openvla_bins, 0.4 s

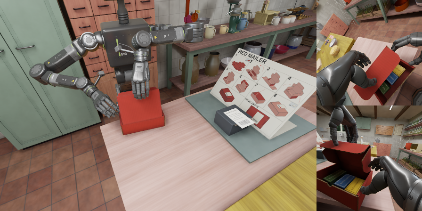R -206 18 803, 73 62 29, 25 16 -96, 71, tips 16 4 124, 21 90 125, 4 91 125, -12 91 122, -28 92 108. L -87 -61 742, 5 73 68, 8 -68 73, 51, tips 15 -13 124, 21 -79 125, 4 -80 125, -13 -80 122, -28 -82 109. Base. Camera 1430, -4 -78 -62

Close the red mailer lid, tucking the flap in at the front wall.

128 129 128 136 126 131 229 128 128 128 129 130 128 128 128 128 128 128 128 128 128 128 125 125 140 116 127 129 135 128 128 128 128 128 128 128 128 128 128 128 128 128 128 128 128 128 128
